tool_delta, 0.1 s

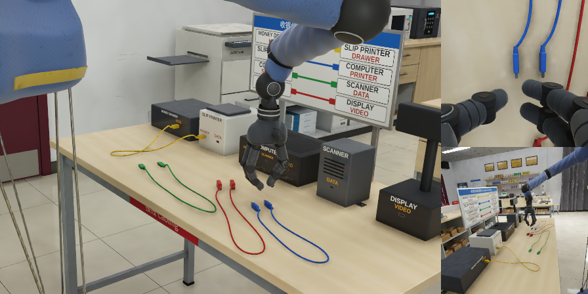R 143 559 1444, 0 100 0, -95 1 -32, 15, tips 0 -19 177, 15 18 178, -15 18 178. Base. Camera 1426, 1 31 95, 100 -4 0

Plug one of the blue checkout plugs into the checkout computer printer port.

R525498516505500493500t500499500i500500500m500500500 B500500500
